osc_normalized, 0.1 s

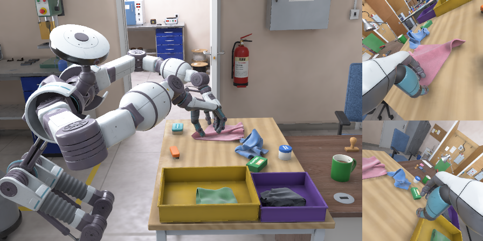R 696 -185 195, 20 5 -98, 95 24 21, 42, tips 21 27 153, 30 89 155, 6 89 154. L 741 319 22, 2 -2 -100, -64 77 -3, 27, tips 22 -33 154, 30 -81 155, 6 -81 155. Base. Camera 621 -1490 757, -3 93 -37, 100 2 -3

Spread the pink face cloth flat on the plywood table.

[0.000, 0.000, 0.000, 0.000, 0.000, 0.000, 0.30, 0.000, 0.000, 0.000, 0.000, 0.000, 0.000, 0.000, 0.000, 0.000, 0.004, -0.004, 0.000, 0.000, 0.000, 0.000, 0.72, 0.000, -0.014, 0.001, 0.000, 0.006, 0.000, 0.000, 0.008, 0.001, 0.000, 0.000, 0.000]
